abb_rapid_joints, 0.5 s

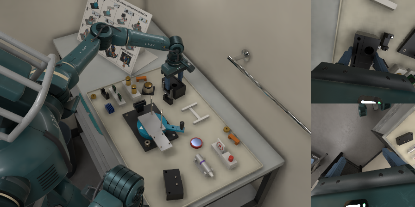R joints 131 48 -103 112 -58 97 -117, 371 -189 1168, 0 0 -100, 0 100 0, 110. L joints 97 78 -114 66 -81 74 -59, 413 610 900, 0 -1 -100, -72 -69 0, 58. Torso joints 409. Base. Camera 469 -504 1935, -8 69 -72, 99 12 0
T_ROB_R: MoveAbsJ [131.3,47.6,-102.9,111.6,-57.9,97.0,-117.2], vmax, fine, tool0;
T_ROB_R: g_MoveTo 110.0;
T_ROB_L: MoveAbsJ [96.6,77.6,-114.1,66.3,-81.0,74.4,-59.3], vmax, fine, tool0;
T_ROB_L: g_MoveTo 58.0;
Set_torso [409.4];
Set_base [0.0,0.0,0.0];

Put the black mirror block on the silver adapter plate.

T_ROB_R: MoveAbsJ [131.2,48.0,-103.0,112.0,-58.1,96.8,-117.2], vmax, fine, tool0;
T_ROB_L: MoveAbsJ [103.5,79.0,-115.7,68.9,-82.7,79.3,-57.8], vmax, fine, tool0;
T_ROB_L: g_MoveTo 48.0;
Set_torso [411.1];
Set_base [-0.1,-0.1,0.0];
